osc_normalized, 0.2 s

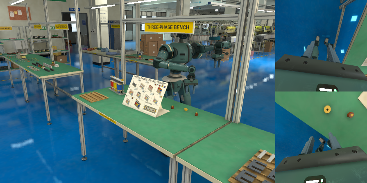R 481 -269 941, 0 0 -100, -49 -87 0, 49. L 421 123 1124, 0 0 -100, 0 -100 0, 43. Base. Camera 1745 -1555 1506, -82 49 -30, 51 86 0

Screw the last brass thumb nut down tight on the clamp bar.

[0.072, -0.174, -0.220, 0.008, 0.008, -0.169, 0.10, 0.000, 0.000, 0.000, 0.000, 0.000, 0.000, 0.21, 0.000, 0.000, 0.000]
